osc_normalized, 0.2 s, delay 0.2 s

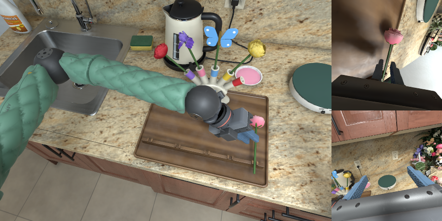R 537 -553 353, 100 2 -7, 3 -100 7, 110. L 615 -299 49, 8 -74 -67, 7 -66 74, 20. Camera 296 -197 631, 48 25 -84, 36 -93 -7

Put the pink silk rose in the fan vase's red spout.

[-0.001, 0.007, 0.003, 0.000, 0.000, 0.000, -1.00, 0.001, -0.017, -0.016, 0.000, 0.000, 0.000, 0.67]
